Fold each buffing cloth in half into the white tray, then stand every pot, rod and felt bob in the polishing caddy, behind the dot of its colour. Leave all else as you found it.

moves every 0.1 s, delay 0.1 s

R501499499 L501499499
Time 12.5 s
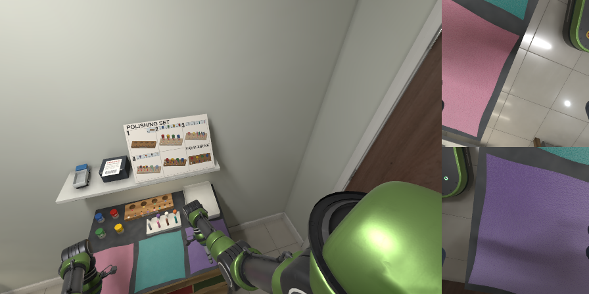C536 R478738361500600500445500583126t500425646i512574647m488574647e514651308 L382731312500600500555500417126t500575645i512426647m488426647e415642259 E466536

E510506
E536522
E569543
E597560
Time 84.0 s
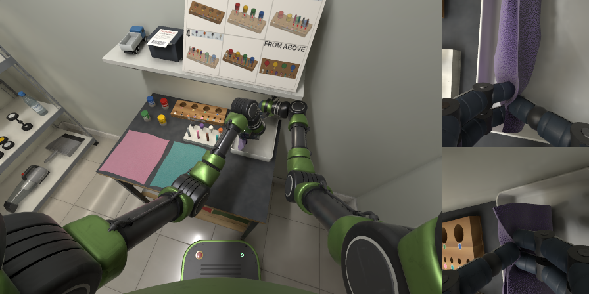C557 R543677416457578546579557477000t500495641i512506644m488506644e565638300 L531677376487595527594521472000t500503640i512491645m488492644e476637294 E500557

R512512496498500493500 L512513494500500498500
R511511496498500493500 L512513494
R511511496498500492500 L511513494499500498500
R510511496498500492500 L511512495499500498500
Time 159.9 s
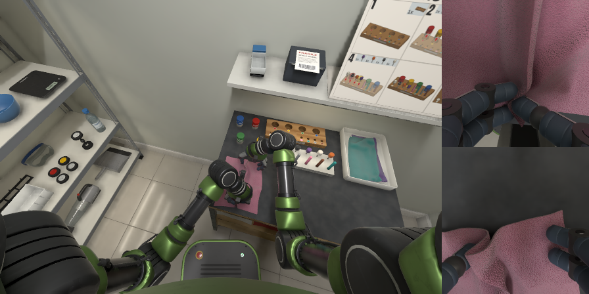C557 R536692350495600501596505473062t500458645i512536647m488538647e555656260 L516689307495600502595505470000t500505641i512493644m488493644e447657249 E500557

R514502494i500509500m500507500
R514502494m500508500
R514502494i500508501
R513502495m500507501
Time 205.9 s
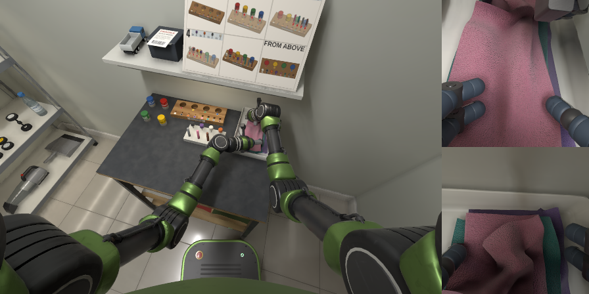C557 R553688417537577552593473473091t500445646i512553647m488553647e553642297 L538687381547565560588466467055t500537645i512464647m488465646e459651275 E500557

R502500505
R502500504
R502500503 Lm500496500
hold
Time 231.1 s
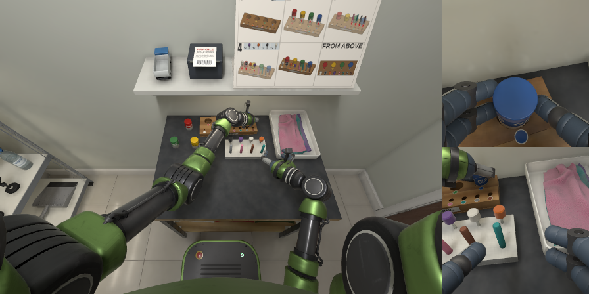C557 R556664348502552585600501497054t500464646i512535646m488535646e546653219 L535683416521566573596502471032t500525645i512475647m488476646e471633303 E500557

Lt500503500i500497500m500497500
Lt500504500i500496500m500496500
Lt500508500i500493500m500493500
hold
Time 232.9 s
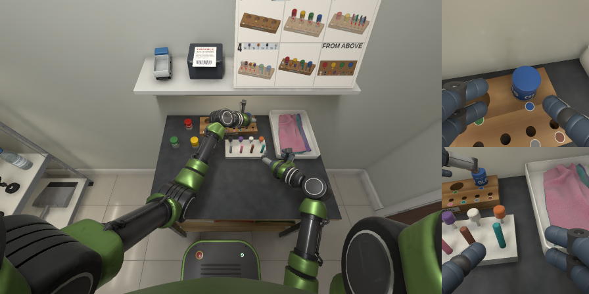C557 R556664348502552585600501497054t500464646i512535646m488535646e546653219 L525671404520565573596501472051t500535646i512466647m488466647e462645288 E500557

L456495477
L456497478500497500500
L457499478
L457499478500497500500
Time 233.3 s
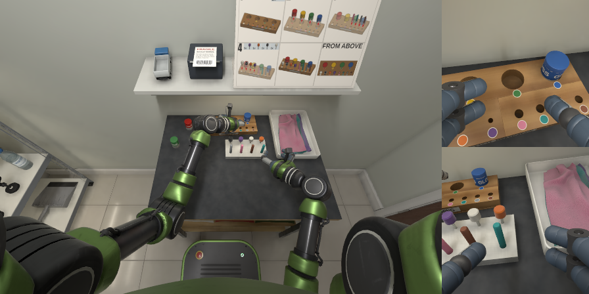C557 R556664348502552585600501497054t500464646i512535646m488535646e546653219 L510670397519564574597500475053t500536646i512466647m488465647e455651278 E500557

L457500479500497500500
L456500479500497500500
L456500480
L455500480500498500500
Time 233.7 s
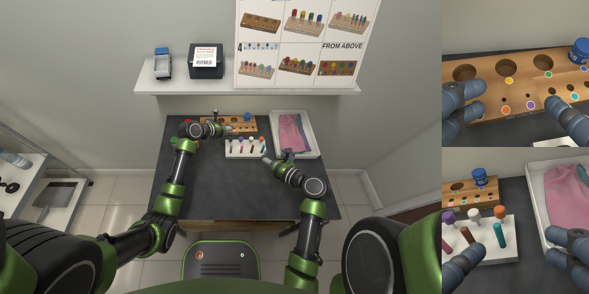C557 R556664348502552585600501497054t500464646i512535646m488535646e546653219 L495670390517564575598500478053t500536646i512466647m488465647e449654269 E500557

L455499480500497500500
L455499480
L456499481500497501500
L456500481
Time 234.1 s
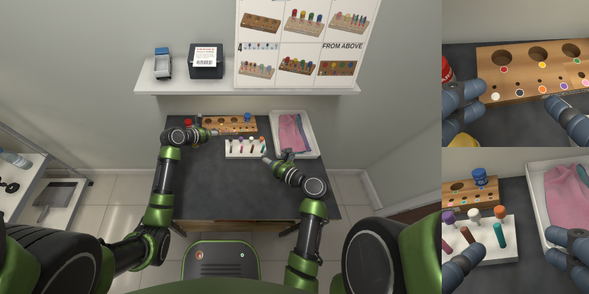C557 R556664348502552585600501497054t500464646i512535646m488535646e546653219 L479670383515564575598499481053t500536646i512466647m488465647e446656260 E500557

L456501481500498501500
L456502481500498500500
L456504482500498500500
L456506482500498500500
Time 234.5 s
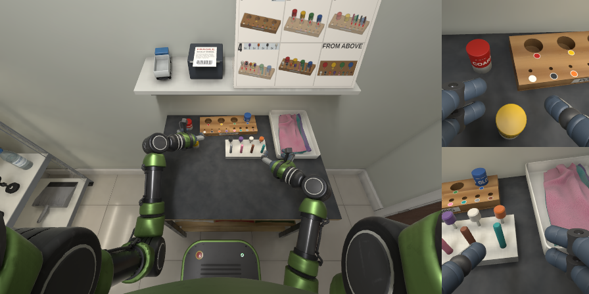C557 R556664348502552585600501497054t500464646i512535646m488535646e546653219 L464670377513564576599500483053t500536646i512466647m488465647e444657254 E500557

L457507483500498500500
L459509483500498500500
L463509485
L469508488
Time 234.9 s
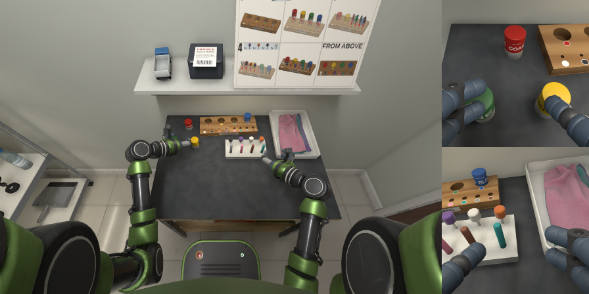C557 R556664348502552585600501497054t500464646i512535646m488535646e546653219 L450673371512564576599499485053t500536646i512466647m488465647e444657249 E500557

L478506491
L486504494500499501500
hold
L497500498
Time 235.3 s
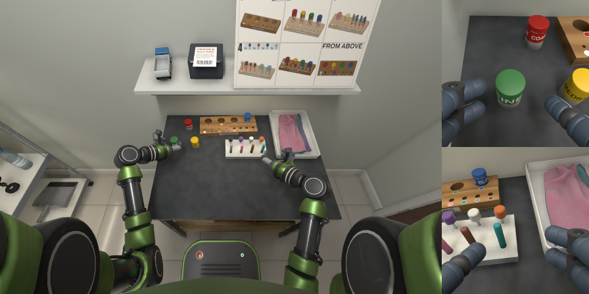C557 R556664348502552585600501497054t500464646i512535646m488535646e546653220 L442675369511564576599500486053t500536646i512466647m488465647e444657248 E500557

hold
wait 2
L500501501
L500504503
L501508507
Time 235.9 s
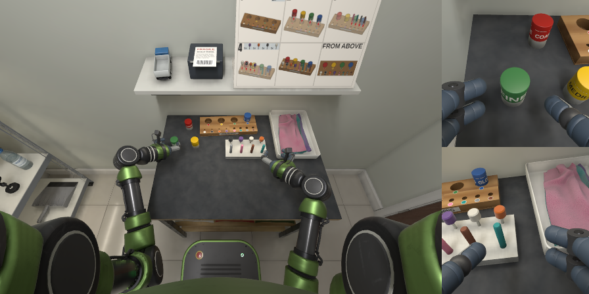C557 R556664348502552585600501497054t500464646i512535646m488535646e546653220 L442676369510564576599500486053t500536646i512466647m488465647e444657248 E500557

L502511511
L502513513
L502514513t500499500i500501500
L502514513m500501500
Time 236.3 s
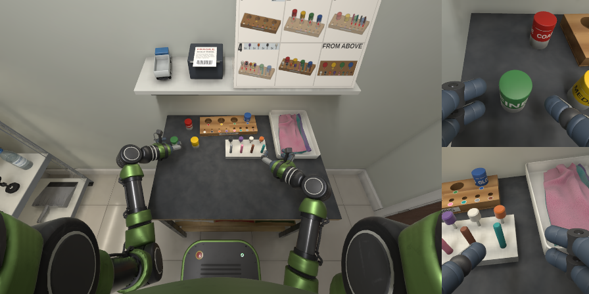C557 R556664348502552585600501497054t500464646i512535646m488535646e546653219 L442680373510564576599500486053t500536646i512466647m488465647e443657251 E500557

L502514513t500498500i500502500m500503500
L502512510t500496499i500503500
L501508508t500498500i500502500
Li500501500
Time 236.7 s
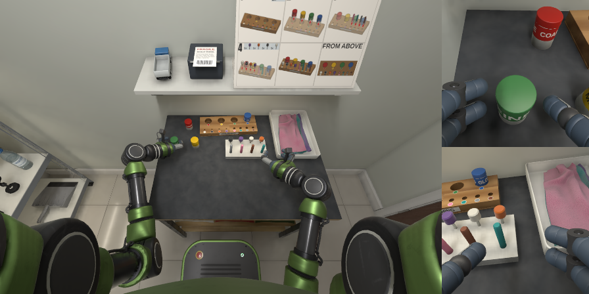C557 R556664348502552585600501497054t500464646i512535646m488535646e546653219 L443684377510564576599500486048t500533645i512468647m488467647e442657254 E500557

L500501501
hold
hold
Lt500494500i500505500m500505500
hold
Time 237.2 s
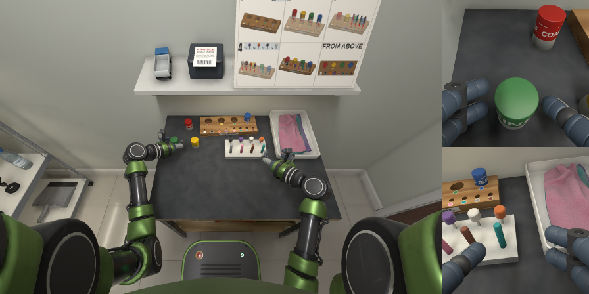C557 R556664348502552585600501497054t500464646i512535646m488535646e546653219 L443685378510564576599500486046t500532646i512469647m488468647e442657255 E500557

Lt500494500i500505500m500505500
Lt500494500i500505500m500505500
Lt500494500i500505500m500505500
Lt500494500i500505500m500505500
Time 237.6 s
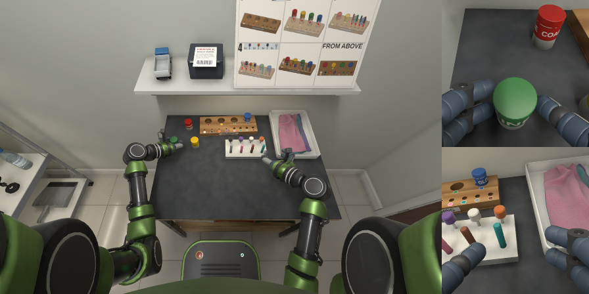C557 R556664348502552585600501497054t500464646i512535646m488535646e546653219 L443685378510564576599500486033t500525646i512474647m488474647e442657255 E500557

Lt500498500i500501500m500501500
Lt500494498i500505499m500504499
Lt500489496i500509497m500508498
Lt500486495i500512497m500511497
Li500512496
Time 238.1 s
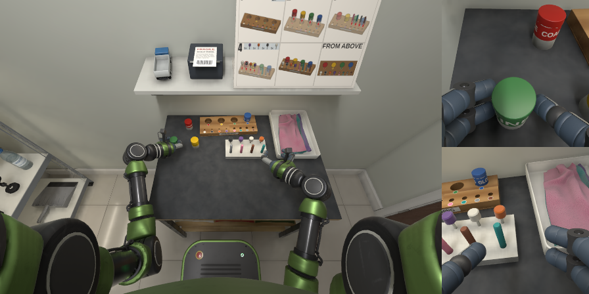C557 R556664348502552585600501497054t500464646i512535646m488535646e546653219 L443685378510564576599500486030t500522645i512475647m488475647e442657255 E500557

Lm500511497
hold
Li500512497
hold
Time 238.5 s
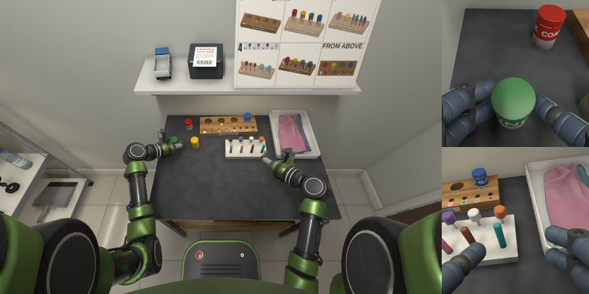C557 R556664348502552585600501497054t500464646i512535646m488535646e546653219 L443685378510564576599500486030t500522645i512475647m488476647e442657255 E500557

hold
L500496499
L500491499
L500483499
L500476499
L502471500
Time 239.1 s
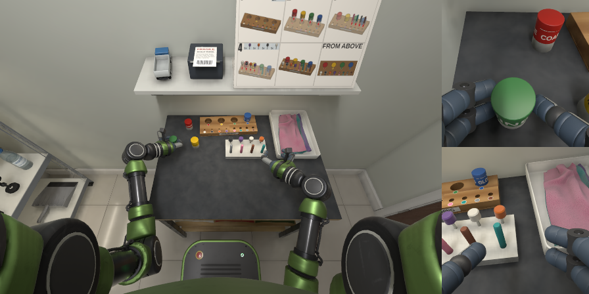C557 R556664348502552585600501497054t500464646i512535646m488535646e546653219 L443682378510564576599500486030t500522645i512475647m488476647e442657255 E500557

L505470503
L515473511500501499500
L525477520500502499500
L534484525500503500500
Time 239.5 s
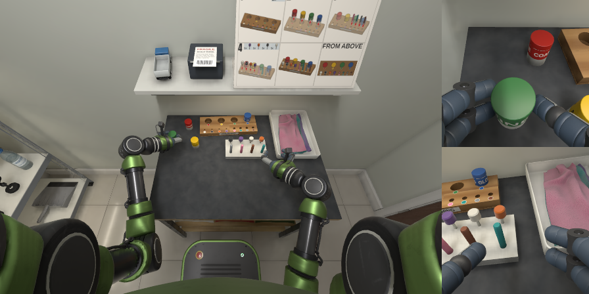C557 R556664348502552585600501497054t500464646i512535646m488535646e546653219 L445672380511564576599500486030t500522645i512475647m488476647e441656260 E500557

L538490525500504500500
L540496522500504500500
L540499519501504500500
L541501517501504500500
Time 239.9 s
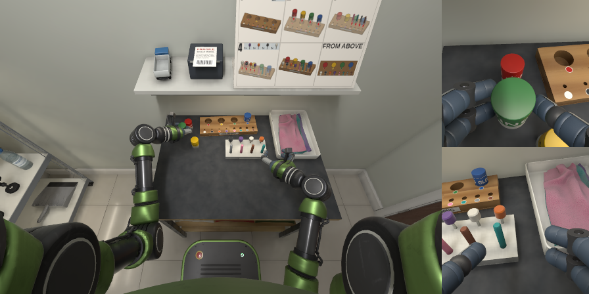C557 R556664348502552585600501497054t500464646i512535646m488535646e546653219 L458669389514564575598500482030t500522645i512475647m488476647e442654267 E500557

L541502515501504500500
L542502515500504500500
L542502516500504500500
L541502516500505500500
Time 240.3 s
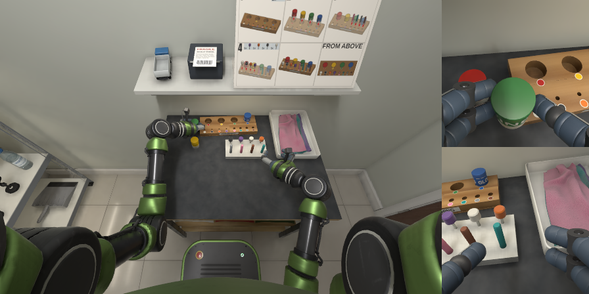C557 R556664348502552585600501497054t500464646i512535646m488535646e546653219 L473671394517564575597500477030t500522645i512475647m488476647e445653273 E500557

L541502516500505499500
L540501517500505499500
L540501518500504500500
L540502518500504500500
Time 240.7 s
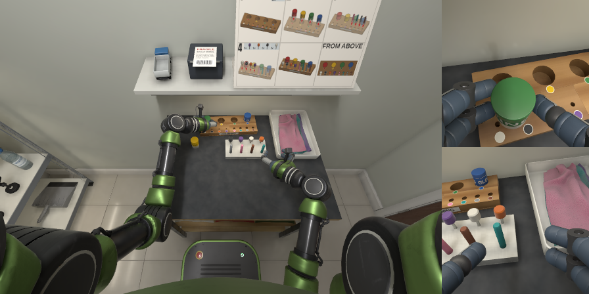C557 R556664348502552585600501497054t500464646i512535646m488535646e546653219 L487672400522564573596500472030t500522645i512475647m488476647e449650281 E500557

L540502518501504500500
L539502517501505500500
L539502517500505500500
L538503517500505500500
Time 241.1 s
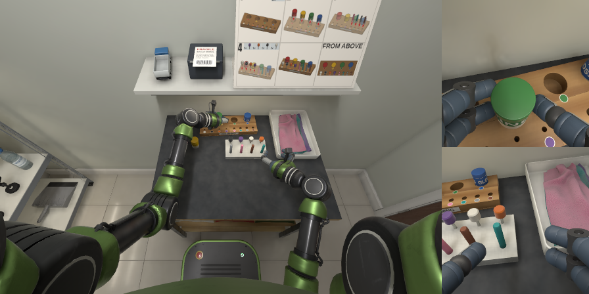C557 R556664348502552585600501497054t500464646i512535646m488535646e546653219 L500673407525564572594500467030t500522645i512475647m488476647e454646289 E500557

L537504516500505500500
L532505514500505500500
L526505511500504500500
L518505508500503499500
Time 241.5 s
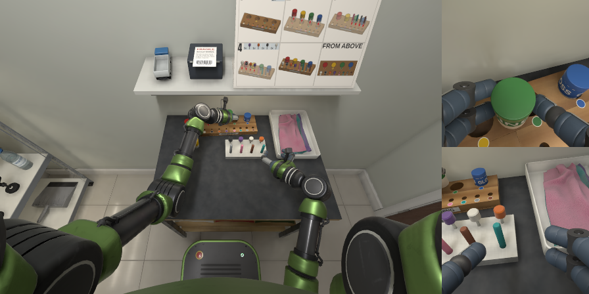C557 R556664348502552585600501497054t500464646i512535646m488535646e546653219 L513675413529564571592500462030t500522645i512475647m488476647e458640297 E500557

L512503505
hold
L502500500500501500500
hold
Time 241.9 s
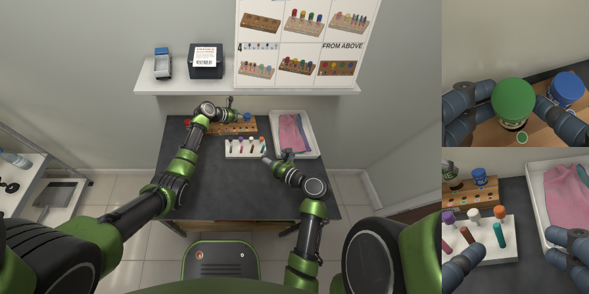C557 R556664348502552585600501497054t500464646i512535646m488535646e546653219 L517676415531564570592500460030t500522645i512475647m488476647e460638299 E500557

hold
hold
L501500499500500503500
L502500499499500505500
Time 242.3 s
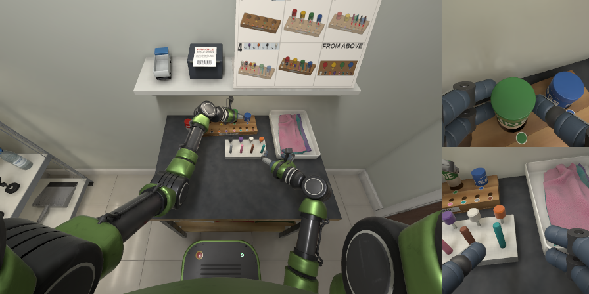C557 R556664348502552585600501497054t500464646i512535646m488535646e546653219 L517676415531565570591500459030t500522645i512475647m488476647e460638300 E500557

L502502498
L501503499
L500505499
L499505499i500513496m500512496
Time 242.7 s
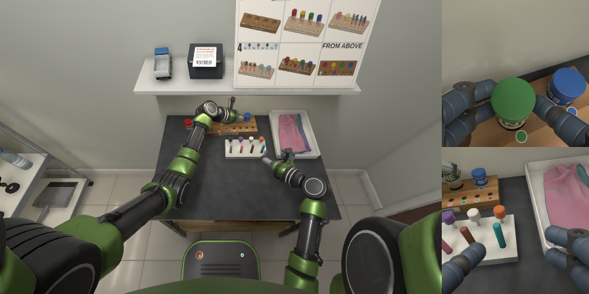C557 R556664348502552585600501497054t500464646i512535646m488535646e546653219 L518678415528566569591503459030t500522645i512475647m488476647e461638300 E500557

L499506499
L499508499
L499509499
L500508499
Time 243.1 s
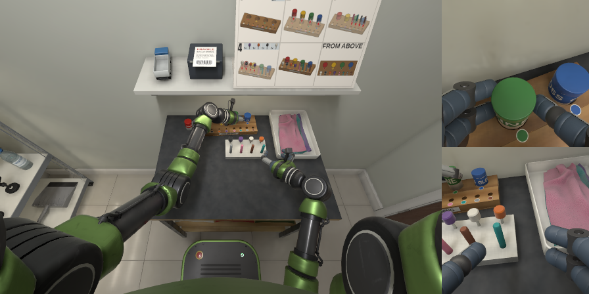C557 R556664348502552585600501497054t500464646i512535646m488535646e546653219 L518681415529566569591503459029t500522645i512475647m488476646e461638300 E500557

L500507499
L500506499
L499504499
hold
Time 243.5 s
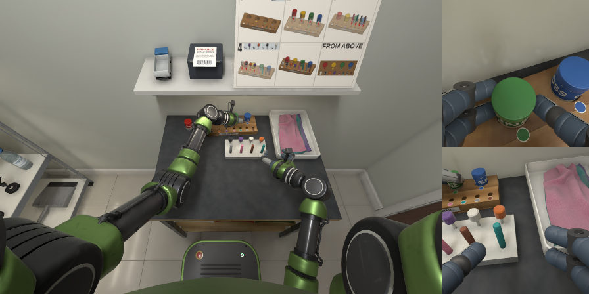C557 R556664348502552585600501497054t500464646i512535646m488535646e546653219 L518683415529566569591503459029t500522645i512475647m488476646e461637301 E500557

L499500499
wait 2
Lt500494498i500506498m500506498
Lt500499500i500501500m500501500
L500499499t500501500i500498500m500498500
Lt500502500i500497500m500497500
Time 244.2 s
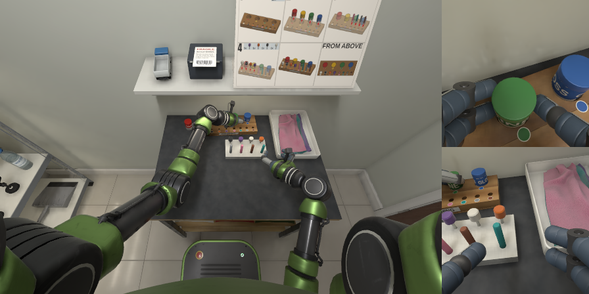C557 R556664348502552585600501497054t500464646i512535646m488535646e546653219 L518683415529566569591503459032t500524646i512475647m488475647e461637301 E500557

Lt500503500i500496500m500496500
Lt500508500i500494500m500494500
Li500497500m500496500
hold
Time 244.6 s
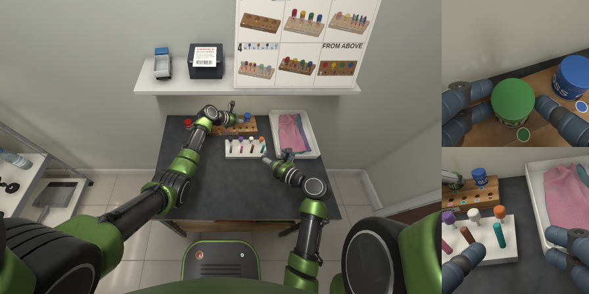C557 R556664348502552585600501497054t500464646i512535646m488535646e546653219 L518683415529566569591503459042t500529646i512469647m488470647e461637301 E500557

hold
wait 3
L499497497
L498493496
L497487492
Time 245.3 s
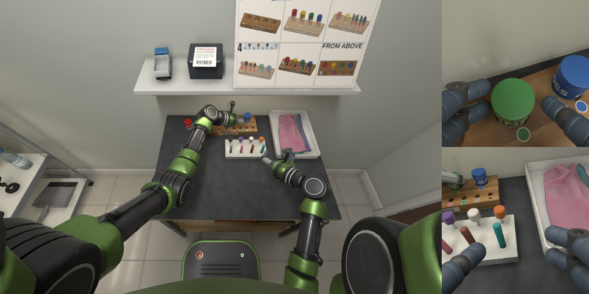C557 R556664348502552585600501497054t500464646i512535646m488535646e546653219 L518683414529566569591503459046t500532646i512469647m488469647e461638300 E500557

L496482489
L493480483
L489480479500499500500t500504500i500496500m500496500
L484482475500498499500
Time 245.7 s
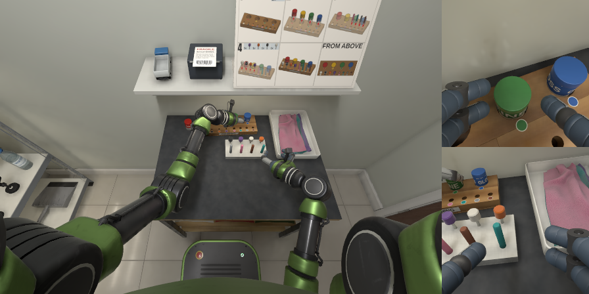C557 R556664348502552585600501497054t500464646i512535646m488535646e546653219 L516677410529566569591503459046t500533646i512469647m488469647e459642295 E500557

L479485473501497499500t500503500
L475487471501495498500
L472489470501494498500
L470491470501493497500
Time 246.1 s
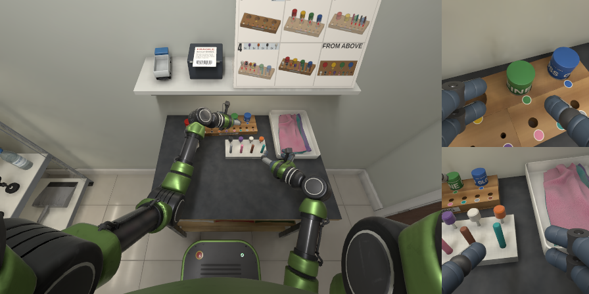C557 R556664348502552585600501497054t500464646i512535646m488535646e546653219 L509672401527565571593502463053t500536646i512465647m488465647e455648284 E500557

L469494471501493498500
L468496471501494498500
L468498472500495499500
L465500472500495500500
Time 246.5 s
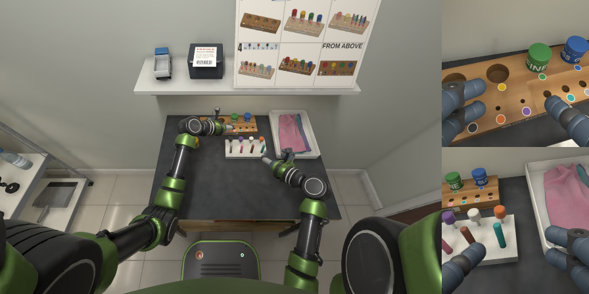C557 R556664348502552585600501497054t500464646i512535646m488535646e546653219 L498670392523564573596500470053t500536646i512465647m488465647e450653272 E500557

L463502471500495500500
L460503470500495500500
L459504470500495500500
L459505471500496500500
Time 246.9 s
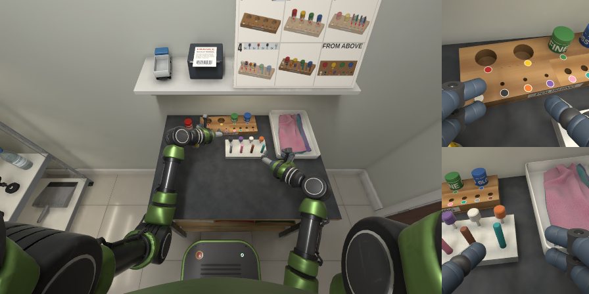C557 R556664348502552585600501497054t500464646i512535646m488535646e546653219 L487671383519564574597500475053t500536646i512465647m488465647e447655263 E500557

L461506472500496500500
L464507475500496500500
L469508479
L476509484500497501500
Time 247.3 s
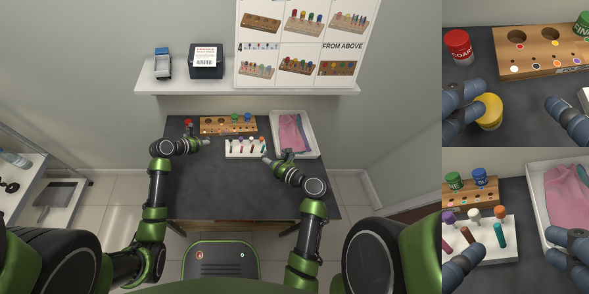C557 R556664348502552585600501497054t500464646i512535646m488535646e546653219 L473673374516564575598499480053t500536646i512465647m488465647e445657252 E500557

L484511489
L491515499
L497518508500499500500t500499500i500501500m500501500
L501520515
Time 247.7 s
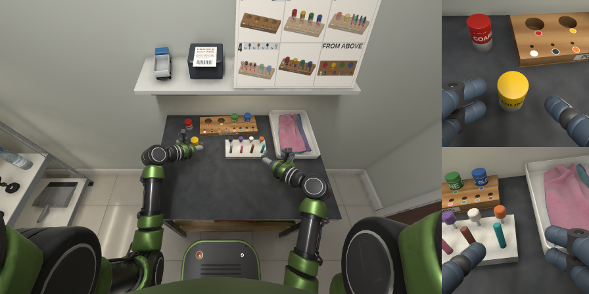C557 R556664348502552585600501497054t500464646i512535646m488535646e546653220 L466678371513564575598500482053t500536646i512465647m488465647e444657247 E500557

L503520518
L503516516t500496499i500503499m500503499
L503511511t500498500i500502500m500502500
L502505505t500495499i500504499m500504499
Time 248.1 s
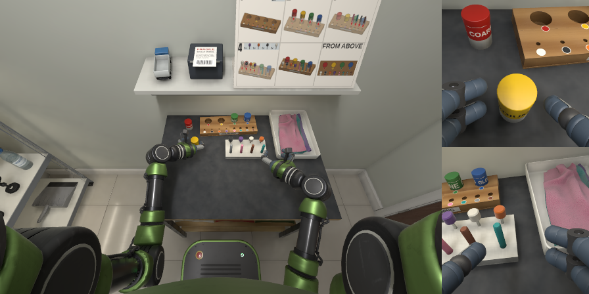C557 R556664348502552585600501497054t500464646i512535646m488535646e546653219 L467684376513564575599500483049t500534645i512467646m488467646e444657252 E500557

Lt500500501i500501500m500500501
Lt500501500
hold
hold
Lt500495500i500504500m500506499
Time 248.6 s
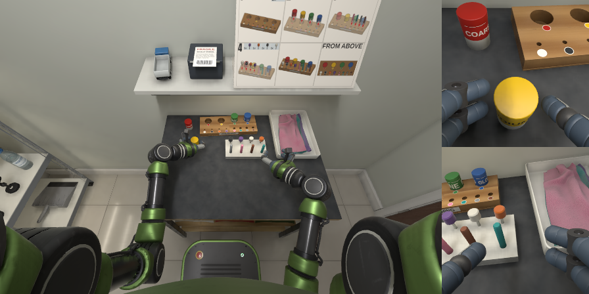C557 R556664348502552585600501497054t500464646i512535646m488535646e546653219 L468685377513564576599500483048t500533645i512469646m488467647e444657252 E500557

Lt500495500
Lt500495500i500504500m500505500
Lt500495500i500504500m500504500
Lt500495500i500504500m500504500
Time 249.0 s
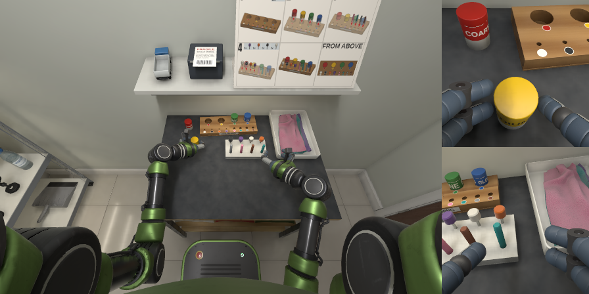C557 R556664348502552585600501497054t500464646i512535646m488535646e546653219 L468685377513564576599500483037t500527645i512473646m488474646e444657252 E500557

Lt500495500i500504500m500505500
Lt500501500i500504500m500505500
Lt500498500i500501500m500501500
Lt500492498i500504499m500504499
Lt500486496i500507498m500507498
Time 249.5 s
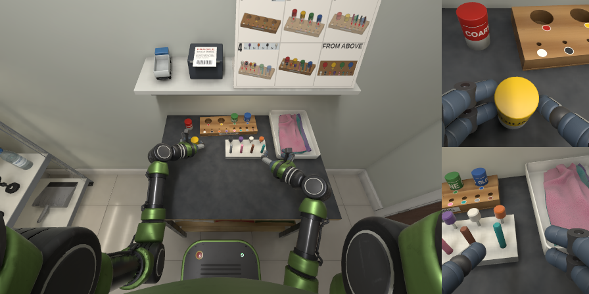C557 R556664348502552585600501497054t500464646i512535646m488535646e546653219 L468685377513564576599500483033t500526646i512476646m488477647e444657252 E500557

Lt500486495i500509497m500509497
Lt500487496i500511497m500511497
hold
hold
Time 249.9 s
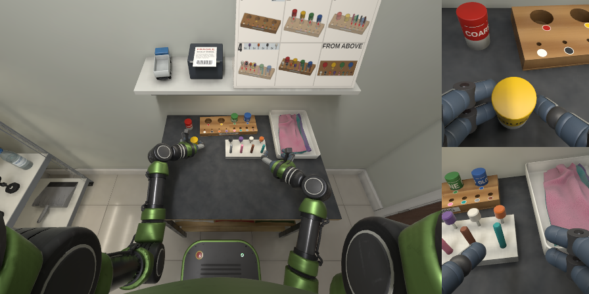C557 R556664348502552585600501497054t500464646i512535646m488535646e546653219 L468685377513564576599500483030t500523645i512475646m488476647e444657252 E500557

L500496499
L500492499
L500484500
L500478500
L502475501
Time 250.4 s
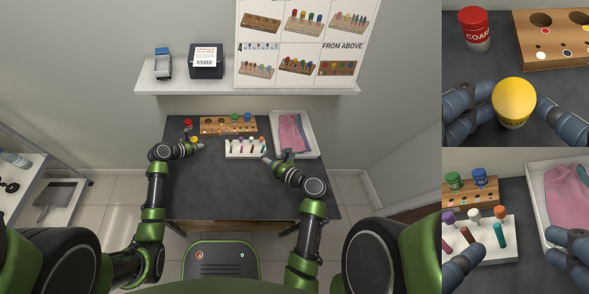C557 R556664348502552585600501497054t500464646i512535646m488535646e546653219 L468682377513564575599500483030t500523645i512475646m488476647e444657253 E500557

L505476504500501500500
L513479513500502500500
L522483522500504500500
L528489528500505500500
